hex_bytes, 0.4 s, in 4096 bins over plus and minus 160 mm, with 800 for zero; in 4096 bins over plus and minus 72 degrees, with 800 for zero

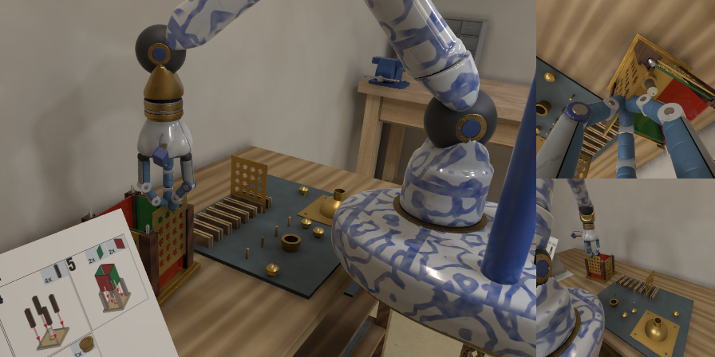R -147 363 733, 2 100 1, -92 2 39, 0, tips 0 -8 146, 5 4 145, -5 4 146. Base. Camera 542, 2 39 92, 100 -6 0

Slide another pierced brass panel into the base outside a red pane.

80680A904800800800D3B800800800800800800800800800800800800
